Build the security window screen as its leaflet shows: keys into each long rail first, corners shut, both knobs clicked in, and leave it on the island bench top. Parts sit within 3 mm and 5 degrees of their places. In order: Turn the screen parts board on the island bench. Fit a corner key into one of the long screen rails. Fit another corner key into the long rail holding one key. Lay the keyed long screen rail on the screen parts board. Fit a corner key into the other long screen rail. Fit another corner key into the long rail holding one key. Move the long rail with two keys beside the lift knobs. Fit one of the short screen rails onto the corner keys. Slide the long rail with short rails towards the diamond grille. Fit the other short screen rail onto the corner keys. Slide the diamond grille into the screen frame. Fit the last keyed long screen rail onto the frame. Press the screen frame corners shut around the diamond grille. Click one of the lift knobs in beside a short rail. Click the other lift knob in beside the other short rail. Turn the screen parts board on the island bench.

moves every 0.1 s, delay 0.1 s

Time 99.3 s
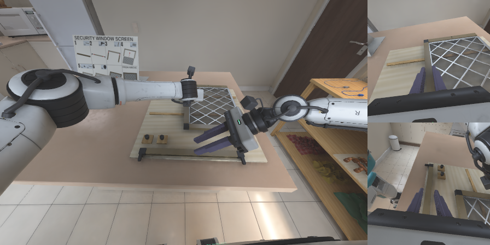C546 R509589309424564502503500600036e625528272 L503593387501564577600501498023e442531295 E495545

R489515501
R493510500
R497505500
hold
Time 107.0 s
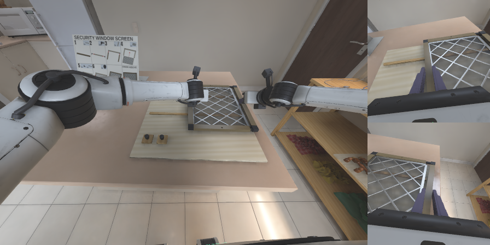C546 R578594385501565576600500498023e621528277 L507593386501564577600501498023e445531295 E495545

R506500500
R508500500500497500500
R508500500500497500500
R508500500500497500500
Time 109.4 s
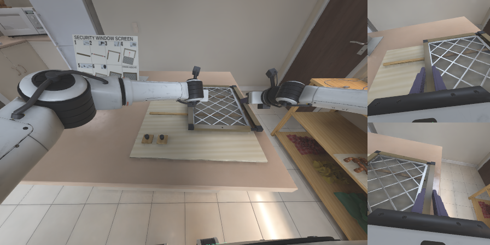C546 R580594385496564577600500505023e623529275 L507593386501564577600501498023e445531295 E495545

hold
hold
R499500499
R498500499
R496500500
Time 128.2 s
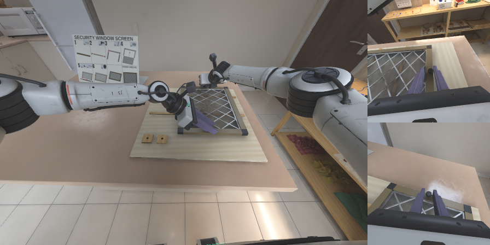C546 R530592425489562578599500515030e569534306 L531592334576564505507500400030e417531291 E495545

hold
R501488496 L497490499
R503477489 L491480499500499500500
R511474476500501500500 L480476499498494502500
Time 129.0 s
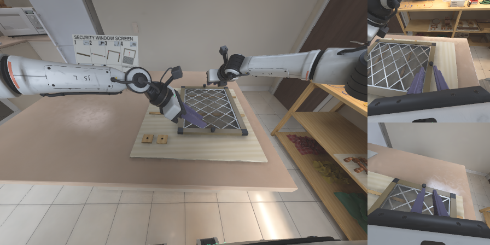C546 R539582409491563577599500512014e587520301 L515582333570570515527494404024e407517285 E495545

R529503455498503500500 L452504498490477510500e496455477
R529503455497503500500 L452505497490477510500
R528503455497503500500 L452504497491477510500
R528504455498503500500e534500470 L451503496491477510500e498474479
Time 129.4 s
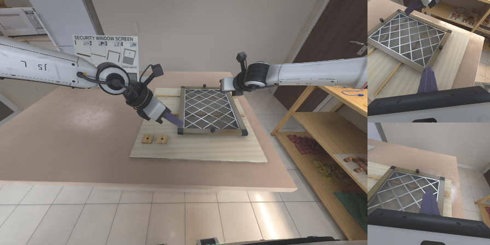C546 R552583389494565576600501508000e606517290 L494584331552581526560487421000e404498275 E495545

R528504455498503499500e534507468 L451503496491477510500e491487483
R528503456497503499500e534515465 L451504496490477509500e487496487
R529503456497503500500e531515462 L452504495490477509500e485502490
R529503455498503500500e529513459 L452504494491477510500e484507493
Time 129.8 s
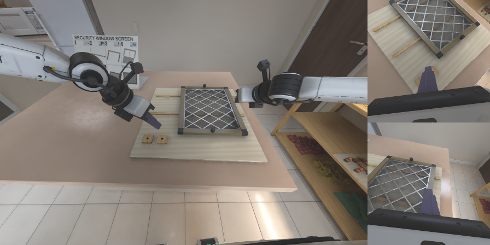C546 R564584370497566575600500503000e621520276 L472585329532590529585487449000e400491267 E495545

R529503455498503499500 L452504494491477510500e484512496
R528504456497503499500 L452504494490477510500e484516498
R527505457 L454506495491479509500e485519500
R524512463498502500500 L464513496493483507500e488521504
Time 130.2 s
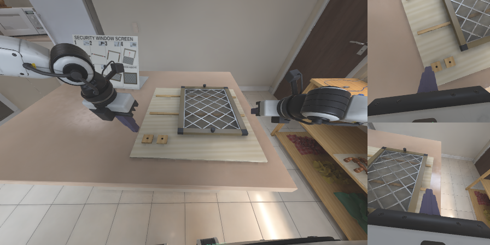C546 R576584350500568573600500499000e633527257 L451587326510597523598494482000e393496264 E495545

R518519473498502500500 L476520497495488505500e493519507
R510524486 L488522498497494503500e496517508
R504522495 L496518500e497516507
R501513499 L499511500500500501500e498511504
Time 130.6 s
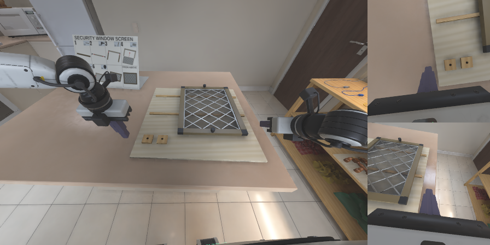C546 R582594340501569572600500498000e637536242 L442596325501599517600499498000e388506266 E495545

hold
hold
hold
hold
hold
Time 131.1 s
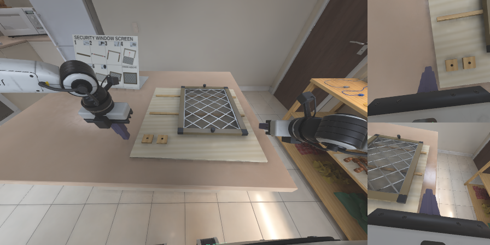C546 R583594340502570572600500498000e637536243 L442596325500598517600500497000e388507266 E495545

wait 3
R499508501 L502508500
R496515501 L505515500
R489514501 L511514500
R484509500e496496521 L516508500
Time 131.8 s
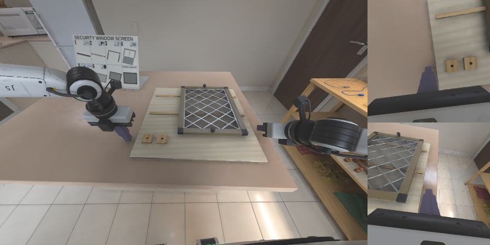C546 R581599341502570572600500498000e637535244 L444600325500599517600500497000e388508268 E495545

R483504500e495497521 L517503499
R486501501e495498517 L514501499
R486500504500497501500 L516500496500499498500
R487500508500494502500 L520500492500498497500
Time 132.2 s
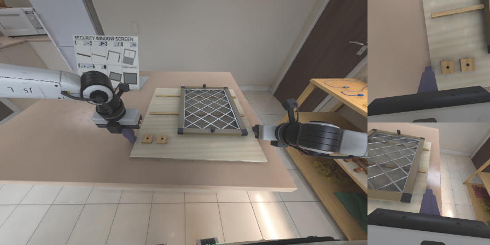C545 R578600341505569572600498495000e635534252 L447602325497598517600503499000e393508272 E495545

R488500510500492503500 L523500489500496496500
R489501513500490504500 L525500487500495496500
R489501517500488504500 L528500484500493495500
R490501521500486504500 L532500481500491495500
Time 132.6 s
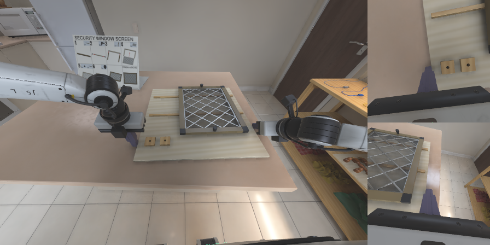C545 R580600347501569572600497502000e635534252 L451602320494598517600505507000e395506273 E495545

R490501526499483504500 L537500478500489495500
R490501531499481504500 L542500477500487495500
R488501535500480504500 L547500477501485494500e531491513
R486502537500480504500 L550500478501484494500e536491514
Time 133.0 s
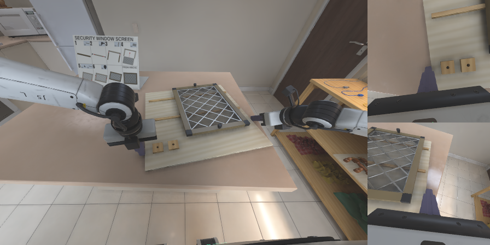C545 R583600361486570570597497523000e635533254 L462602309490598516596505527000e403502277 E495545

R484501537500480504500e488497530 L552500481501484494500e539494515
R483501535500481503500e486504531 L552501485501485494500e540497514
R481501533500482503500 L551501489501485494500
R478501531500482503500 L550501492502485494500
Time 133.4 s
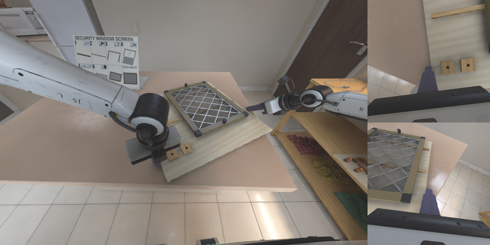C546 R583600378469570564589497546000e629532266 L478602299486598514587505549000e420498283 E495545

R477501527500483503500 L547501495502487494500
R476501522499485503500 L542501499502489494500
R477501515499488503500 L536500502502491494500
R478501510498489503500 L531500505503493495500
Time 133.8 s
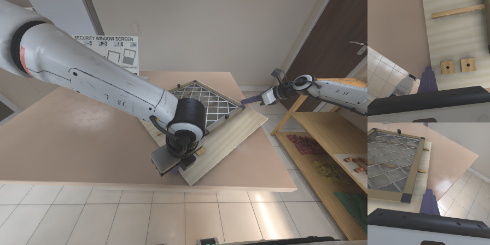C546 R580600392457570557578497562000e620537279 L492602294484598511576505565000e436499286 E495545

R479501505498491503500 L526500507503494495500
R480501502498492503500 L521500508503495495500
R485501501 L514500505
R491501502 L505500502
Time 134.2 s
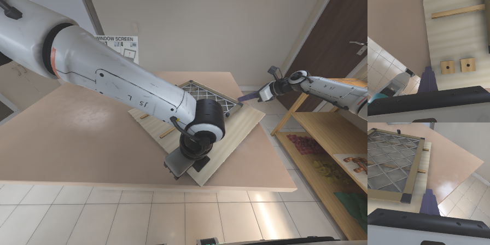C546 R578600397453570554573497568000e613540286 L498602293484598510571504571000e443500286 E495545

R498500505 L497499497
R505498509 L492498493
R508497508 L492498493
R504498503
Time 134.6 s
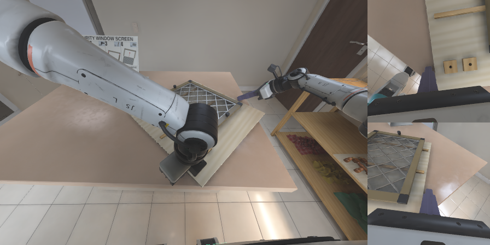C546 R579600400450570551571500570000e607542291 L496601290487598512571500571000e440498285 E495545

hold
L500500500
R500499500 L500499500
R500493500 L500489500
R500484500 L499477501
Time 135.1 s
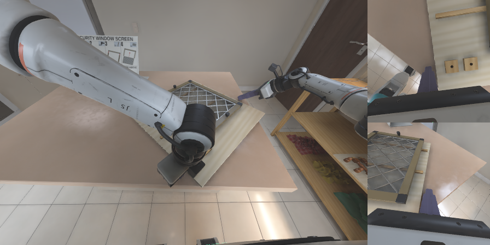C546 R579600400450570551571500570000e606542292 L496601290488598513571500571000e439497285 E495545

R500476497500501500500 L494470510502504500500
R500471494500504500500 L488468522504509500500
R499475488500508500500 L484478530505512500500
R497485481500512500500 L482492534506514500500
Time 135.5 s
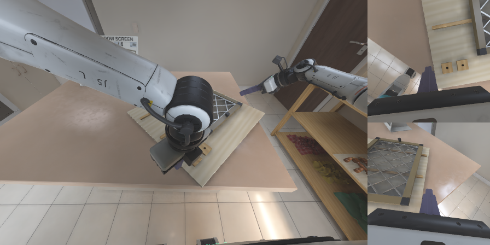C546 R579590399451570553573500568000e610537289 L493589295489598516575498566000e432492281 E495545

R496492476500515500500e527477470 L481499536507514500500
R495496473499517500500 L481500537507515500500
R494499471499517500500 L480500538507515500500e476505495
R493502470499517501500 L480500538508515500500
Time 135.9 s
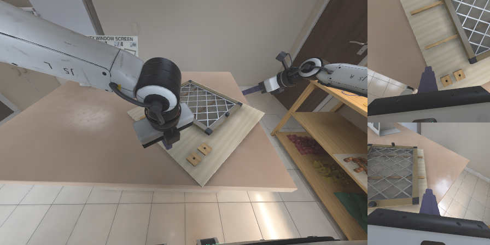C546 R578585390464570562586499551000e622527276 L485587310494596527588492547000e420494280 E495545

R493502470499517501500e512496480 L481499538508516500500
R494501470499518500500e509504486 L480499539508516500500
R495501468499521500500 L478499543509517500500
R495500466500522500500 L477499546509518500500
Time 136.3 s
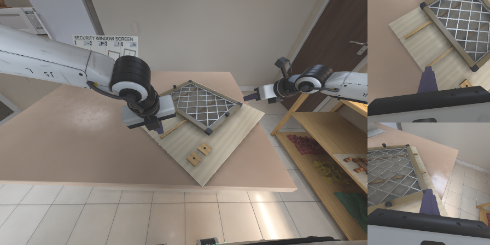C546 R575586376481570569596499527000e627525267 L476586327502592538596488524000e408498277 E495545

R495499465500522500500 L476499547509519500500
R496500463500523500500 L477499546510520500500e476517492
R495501462500523500500 L477499546510520500500e479517493
R495501462500523500500 L476499546510519500500e482521496
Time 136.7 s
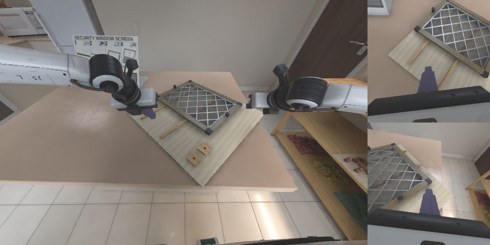C546 R573585360505569572600500494000e628525266 L466586347515586548599487494000e397506274 E495545

R495501462499523500500 L476499546509519500500e485524498
R494501461499523500500 L477499546509520500500e490526501
R494501461499523499500e471486533 L477498546510520500500
R495502461498523499500e467484533 L477498545510519500500
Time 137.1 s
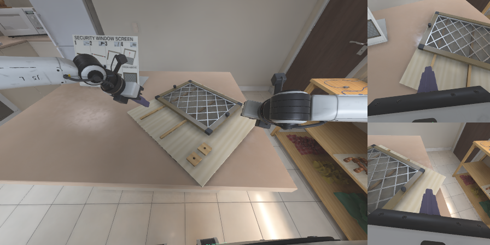C546 R570585343528569567592501461000e621522276 L455586368530580553593490463000e391516274 E495545

R495504463499521499500e468490530 L477499544510519500500
R495507466499519499500e468494527 L479500542509519500500
R497514476498514500500e474499520 L483508536508516500500
R498519486498508500500 L487516527507512500500
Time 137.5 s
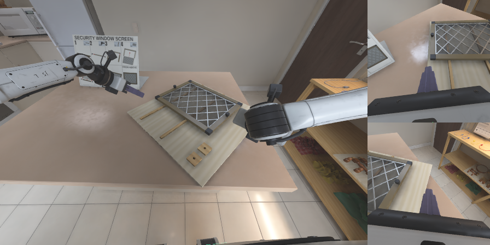C546 R568586327547569555576501435000e608517288 L444585387545573552578496438000e394531280 E495545

R500520493499504499500 L493521515504506500500
R500516498 L498520505502502500500
R499509499 L500512501
hold
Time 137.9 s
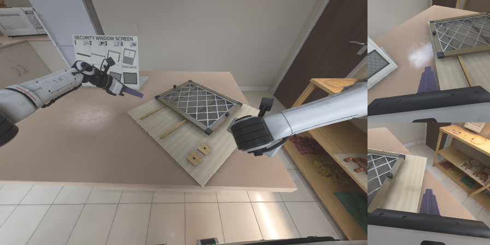C546 R568594324552569551570500429000e603521292 L441593394552569550570499429000e403540285 E495545

hold
hold
hold
hold
R499508502 L501508499
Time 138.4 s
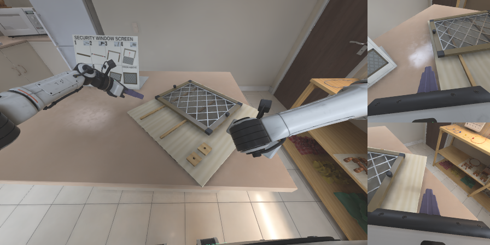C546 R568595323551569551570500429000e603521293 L441594394551569551570500429000e403541285 E495545

R497515504 L503515497
R492514508 L507515493
R489508511 L511509488
R488503511500500501500 L511503487
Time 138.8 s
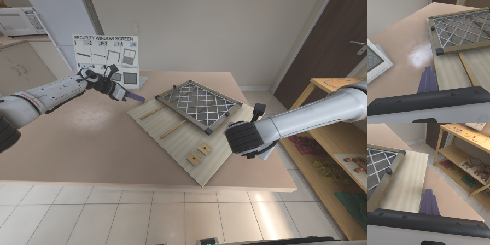C546 R566599325552569551570500429000e600524295 L442599392551569551570500429000e401543284 E495545

R490501510 L509500489
R492501512501498501500 L511500488499500499500
R495501514501495502500 L514500485498499498500
R498501516501493503500 L514500481498498498500
